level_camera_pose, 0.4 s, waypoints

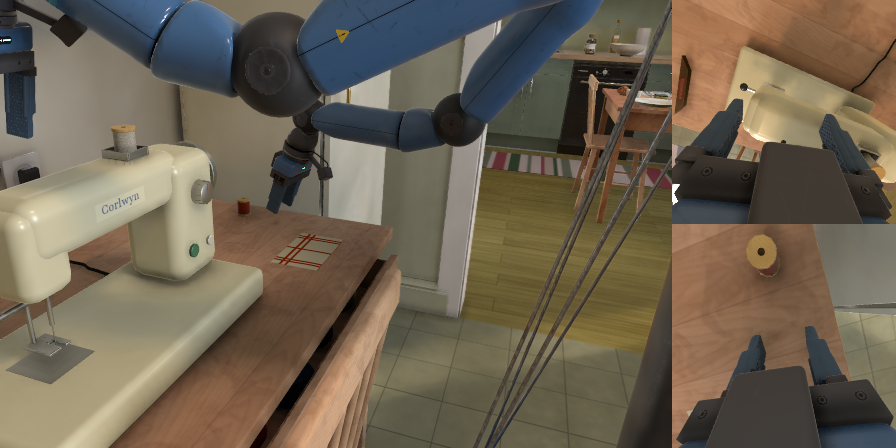R -118 424 1174, -31 94 15, 46 1 89, 50. L -381 141 585, -18 98 3, 14 0 99, 94. Camera 470, 1 37 93, 100 -3 0
R471606543469594515546501589050 L405535396482598503514500599094

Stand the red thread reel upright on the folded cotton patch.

R456607549445579527545500589050 L405536396482598503514500599094
